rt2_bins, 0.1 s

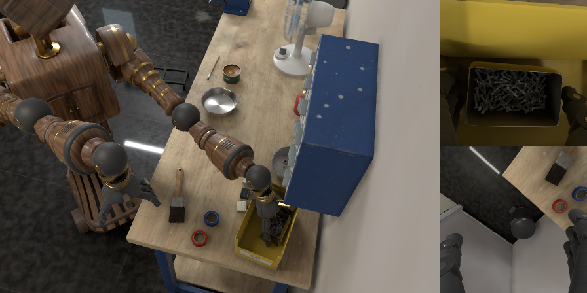R 679 11 296, 0 0 -100, 0 100 0, 126, tips 0 -75 145, 23 74 147, 0 74 147, -23 74 147. L 836 423 38, 36 16 -92, 54 -84 7, 124, tips 0 70 146, 23 -69 147, 0 -71 147, -23 -72 147. Camera 1220 -35 1253, -50 31 -81, 50 86 1

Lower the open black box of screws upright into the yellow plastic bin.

0 128 128 128 128 128 128 0 128 128 128 128 128 128 128 128 128 128 128 128 128 128 128 128 128 128 0 128 128 128 128 128 128 128 128 128 128 128 128
